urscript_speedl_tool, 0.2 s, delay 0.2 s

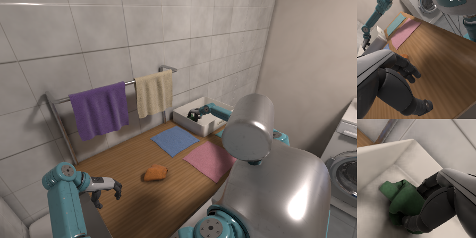R 100 733 1207, -18 96 21, -63 -27 73, 36, tips 15 21 124, 21 71 125, 4 72 125. L -276 619 425, 0 100 -1, -78 -1 -62, 50, tips 15 -14 124, 21 -79 126, 4 -79 125. Base. Camera 762, -1 51 86, 100 1 0

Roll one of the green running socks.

speedl(in_tool([0.000, 0.002, 0.007, 0.00, 0.00, 0.00]), a=5) # right
rq_move(219) # right
set_thumb([0.000, 0.007, 0.000]) # right
set_index([0.000, -0.012, 0.001]) # right
set_middle([0.000, -0.012, 0.001]) # right
speedl(in_tool([0.000, 0.000, 0.000, 0.00, 0.00, 0.00]), a=5) # left
rq_move(121) # left
set_thumb([0.000, 0.000, 0.000]) # left
set_index([0.000, 0.000, 0.000]) # left
set_middle([0.000, 0.000, 0.000]) # left
set_base([0.000, 0.000, 0.00])
